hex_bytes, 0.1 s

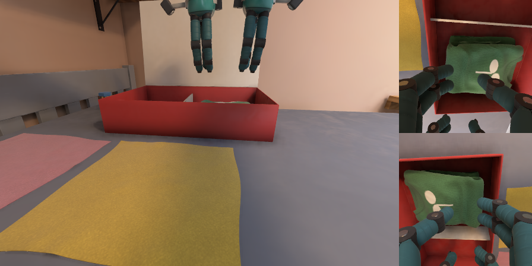R 107 2 426, -6 99 10, -14 9 -99, 31, tips 0 -25 145, 12 23 147, -12 24 146. L 13 3 443, 8 99 9, 12 -10 99, 31, tips 0 25 146, 12 -24 146, -12 -23 147. Base. Head 8 22. Camera 967, 0 37 93, 100 0 0

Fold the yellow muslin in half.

800800800800800800C10800800800800800800800800800800800800800800800C068008008008008008008008008007E680F800800800
